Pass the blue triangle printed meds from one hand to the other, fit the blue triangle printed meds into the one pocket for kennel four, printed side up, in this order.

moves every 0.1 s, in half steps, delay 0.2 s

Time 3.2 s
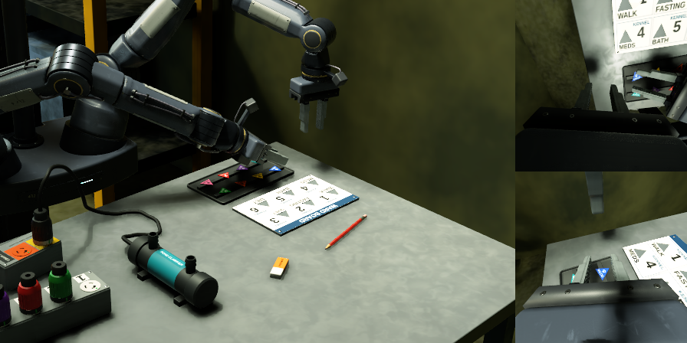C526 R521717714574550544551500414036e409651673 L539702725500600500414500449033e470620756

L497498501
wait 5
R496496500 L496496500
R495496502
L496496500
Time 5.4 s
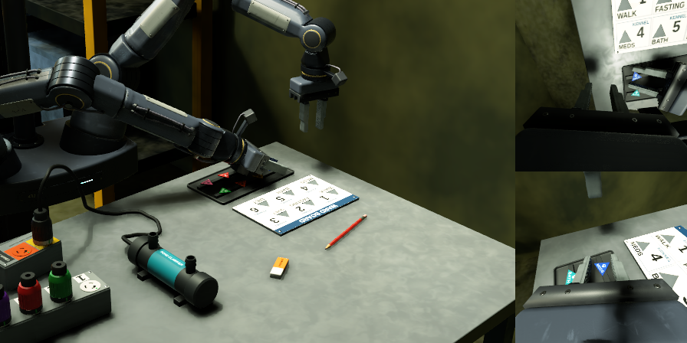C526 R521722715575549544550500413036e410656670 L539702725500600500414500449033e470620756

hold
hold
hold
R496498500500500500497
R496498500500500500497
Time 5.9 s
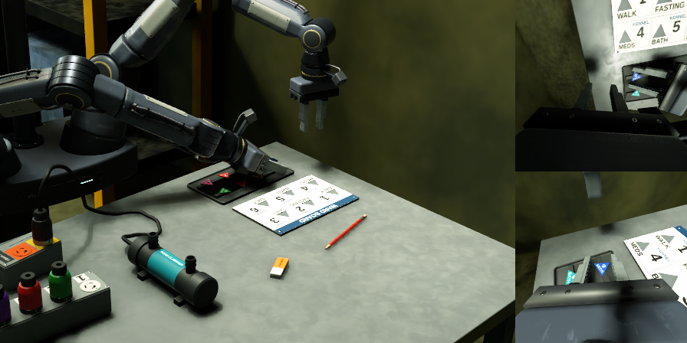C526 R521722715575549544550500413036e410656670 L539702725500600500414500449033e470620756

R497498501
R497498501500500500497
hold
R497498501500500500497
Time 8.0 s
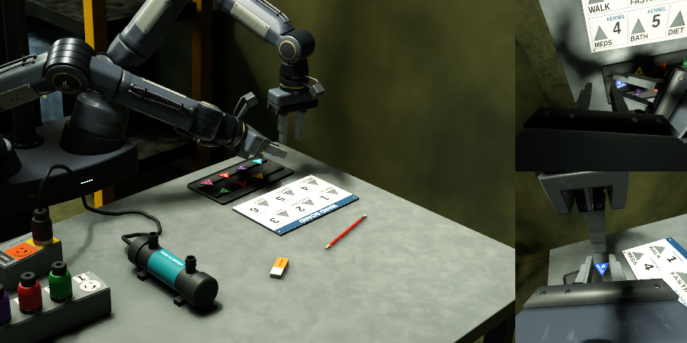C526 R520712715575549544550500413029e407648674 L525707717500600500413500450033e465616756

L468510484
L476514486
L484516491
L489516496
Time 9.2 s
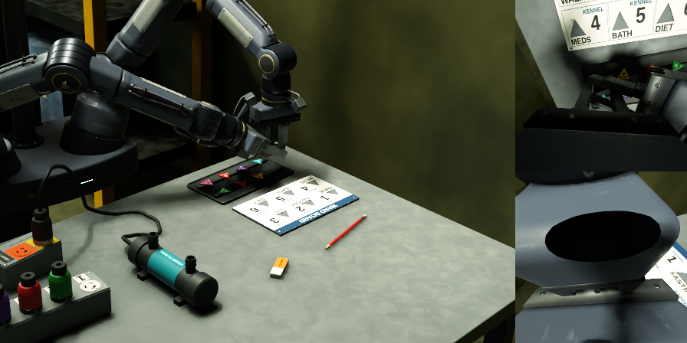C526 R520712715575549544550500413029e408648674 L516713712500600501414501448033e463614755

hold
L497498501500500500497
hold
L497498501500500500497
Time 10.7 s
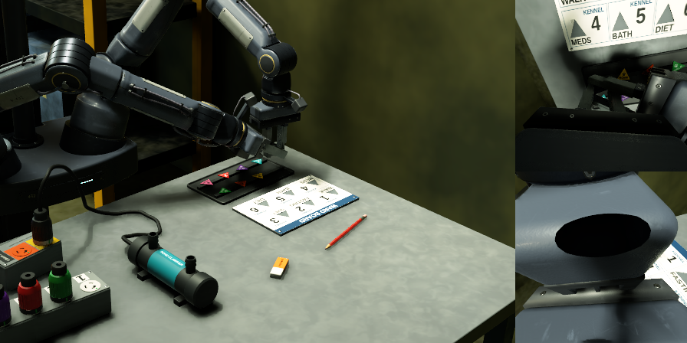C526 R520712715575549544550500413029e407648674 L516714712500600500414500448025e463614755

hold
hold
hold
R496498500
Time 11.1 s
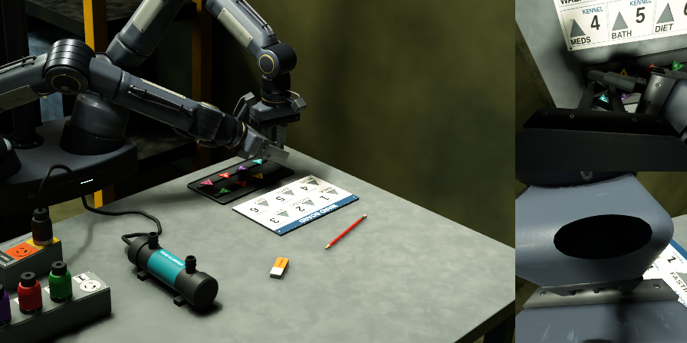C526 R521712715575549544550500414044e407649673 L516714712500600500414500448025e463614755

R485498494
R471496486 L500496500500502500500
R455492475 L507492499500508500500
R442490468 L515490497500516500500
R446484470 L538488485500524500500
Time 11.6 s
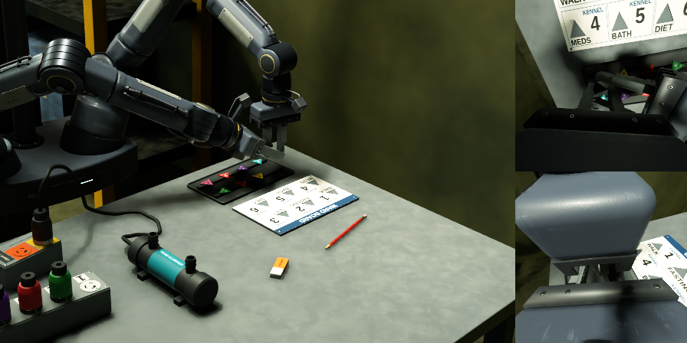C526 R517712713575549544550500413044e406647670 L516713712500600500414500450025e463614755

R455482478 L559488471500526500500
R471484486 L567492462500524500500
R483488493 L563496460500520500500
R490494497 L553498466499514497500
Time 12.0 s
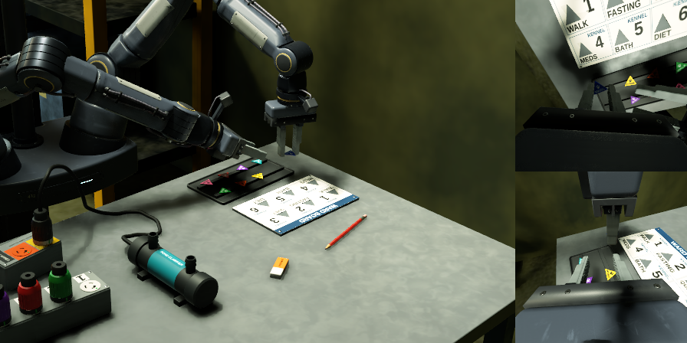C526 R507709707576549544550500413044e398643659 L526711708500600500406500465025e468618752

L541498472499510497500
L525496480500508500500
L514498487
L506498494
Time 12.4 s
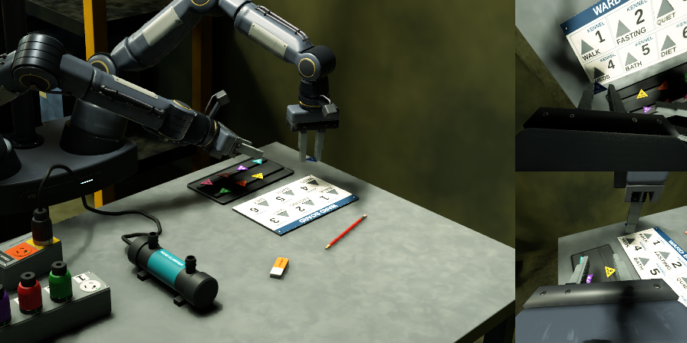C526 R505708706575549544550500413044e396641658 L537711700500600500403500475025e476627744

L501498498499500497500
hold
hold
hold
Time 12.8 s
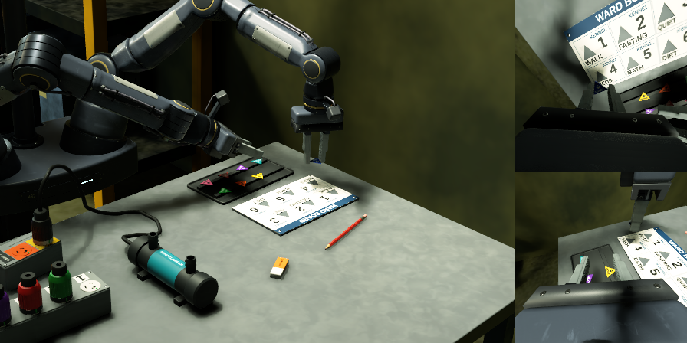C526 R505708706575549544550500414044e396641658 L539711699500600500403500476025e477629743

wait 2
L497510501
L498524499
L498534499
L497536498
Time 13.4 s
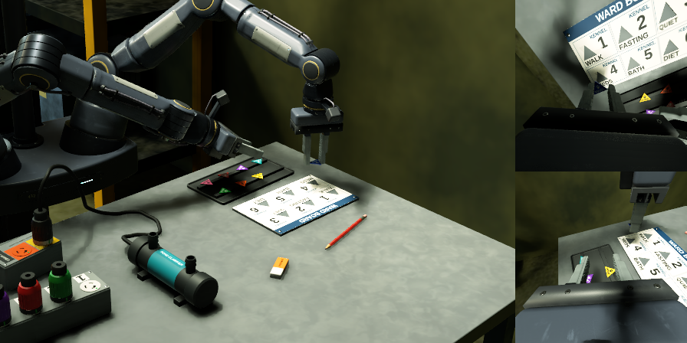C526 R505708706575549544550500414044e396641658 L539713699500600500403500476025e477629743

L497534498
L497530498
L497524501
L497518501
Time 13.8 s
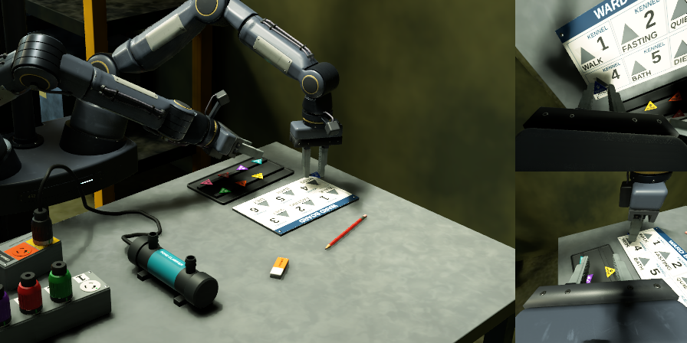C526 R505708706575549544550500413044e396641658 L539721699500600500403500476025e479632741

L497512501
L497506501
hold
hold
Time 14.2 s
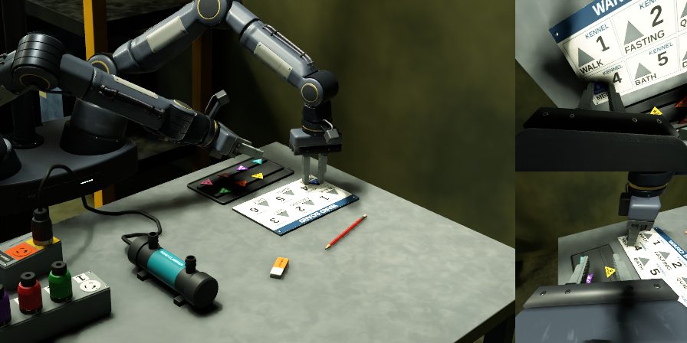C526 R505708706575549544550500413044e396641658 L539725699500600500403500476025e480633741

L497500501500500500508
hold
hold
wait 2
L494498499
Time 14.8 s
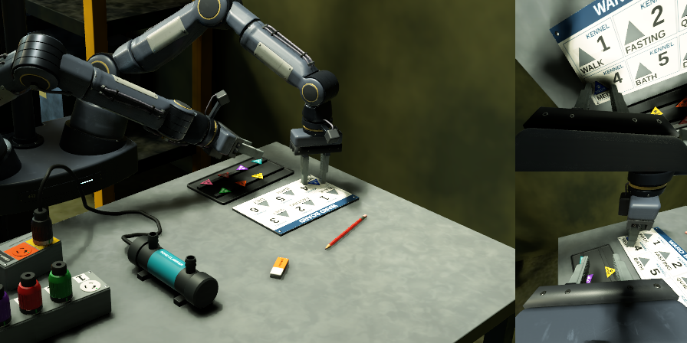C526 R505708706575549544550500414044e396641658 L539725699500600500403500476033e481634741

L489496499
L488496498
L489496499
L492496498
hold
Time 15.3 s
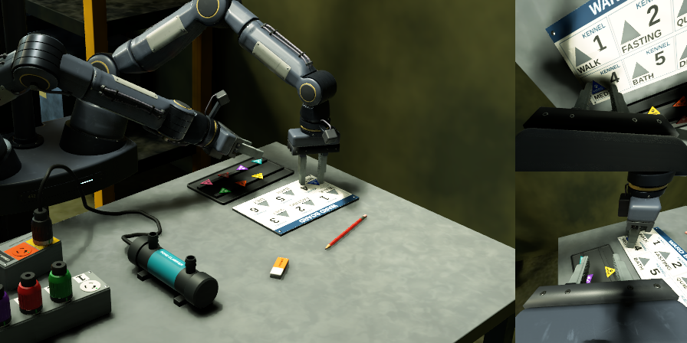C526 R505708706575549544550500413044e396641658 L538724698500600500403500476033e480633741

hold
L497496501500500500522
L499492502
L502484501
L502474501
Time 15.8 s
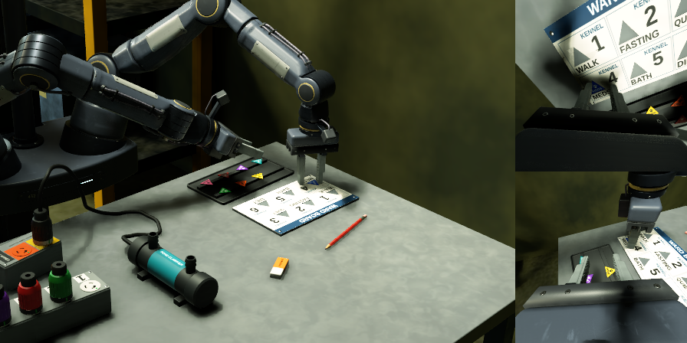C526 R505708706575549544550500413044e396641658 L537724698500600500403500476033e480632741

L500464500
L499454502
L499446502
L500440500
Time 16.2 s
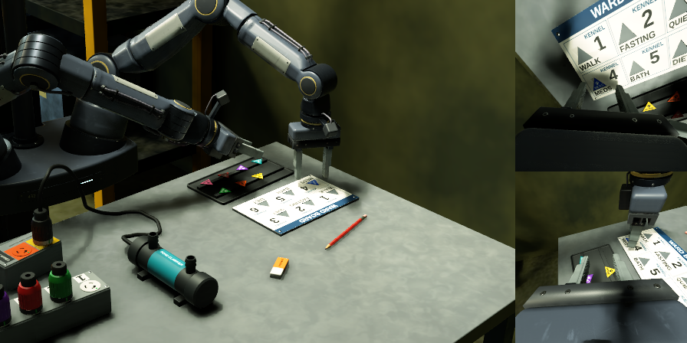C526 R505708706575549544550500414044e396641658 L538719698500600500403500476055e479631742

L500444500
L497456501
L496474500
L497488501
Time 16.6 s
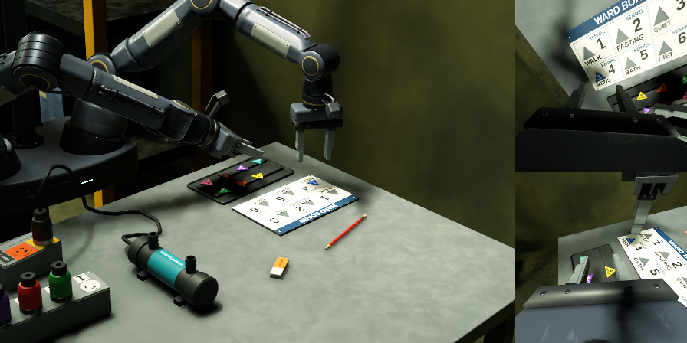C526 R505708706575549544550500414044e396641658 L539708698500600500403500476055e476628743

hold
hold
hold
hold
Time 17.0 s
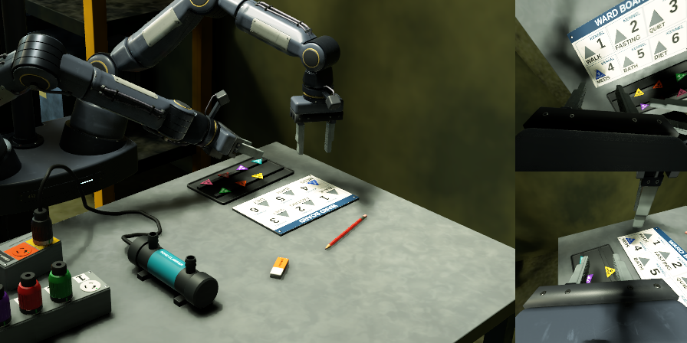C526 R505708706575549544550500414044e396641658 L538705699500600500403500476055e476627743

hold
hold
hold
hold
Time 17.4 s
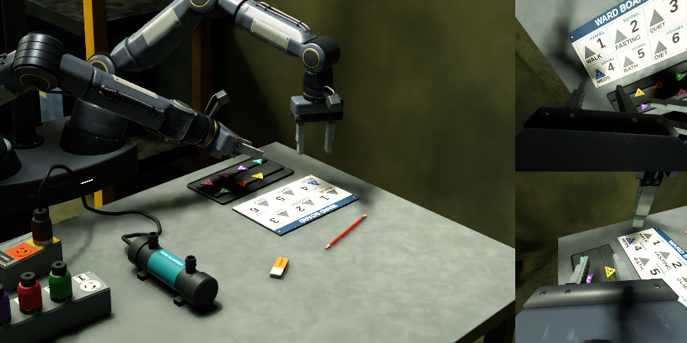C526 R505708706575549544550500413044e396641658 L539705699500600500403500476055e476627743

hold
hold
hold
hold
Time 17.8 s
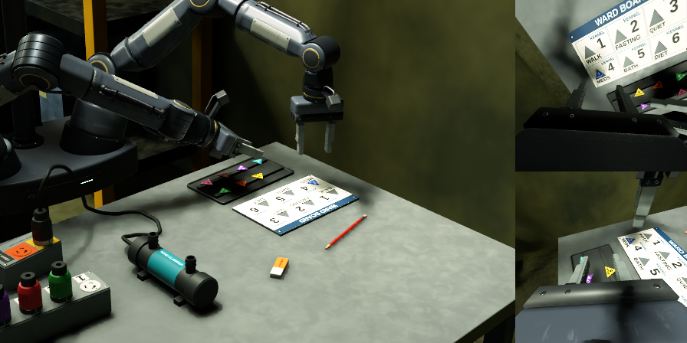C526 R505708706575549544550500413044e396641658 L539705699500600500403500476055e476627743

done
